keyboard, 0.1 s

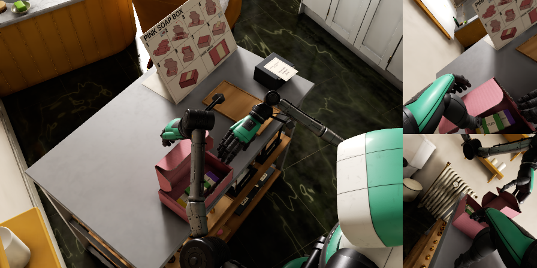R 108 1106 727, -34 91 -23, -59 -40 -70, 96, tips 15 -12 123, 21 102 125, 4 106 125, -13 107 122, -28 105 102. L -56 957 667, 14 99 -3, 77 -13 -63, 75, tips 15 -2 124, 21 -92 125, 4 -93 125, -13 -93 122, -27 -92 108. Base. Camera 1904, -1 81 59, 100 1 0

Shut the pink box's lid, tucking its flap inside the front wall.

R> x10 L> d7 f4 s6 x1
